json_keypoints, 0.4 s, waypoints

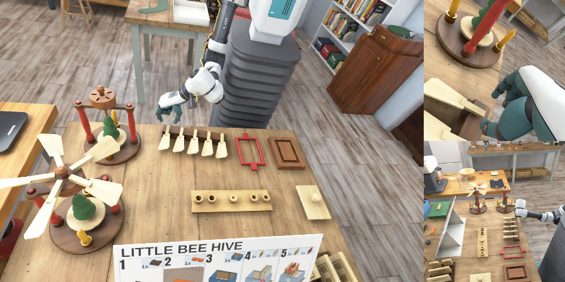R 394 -381 77, 0 -1 -100, -2 -100 1, 24, tips 15 20 124, 15 74 126, 6 43 74, -10 40 66, -21 39 59. Base. Camera 1049 -298 714, -67 11 -74, -2 99 17
{"arm": {"points": [393.9, -379.8, 196.6, 394.3, -358.8, 76.5, 393.3, -402.4, 76.7], "thumb": [15.2, 20.0, 124.1], "index": [15.2, 74.0, 125.5], "middle": [6.0, 43.2, 73.9], "ring": [-10.2, 40.4, 66.0], "little": [-21.3, 39.4, 59.2]}, "base": [0.0, 0.0, 0.000]}

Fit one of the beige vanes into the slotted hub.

{"arm": {"points": [394.0, -379.7, 191.9, 394.2, -357.7, 72.0, 393.2, -401.5, 71.9], "thumb": [15.3, 19.8, 124.1], "index": [15.6, 74.2, 125.5], "middle": [5.7, 43.6, 73.4], "ring": [-10.3, 40.5, 66.5], "little": [-20.9, 39.5, 59.3]}, "base": [0.0, 0.1, 0.000]}
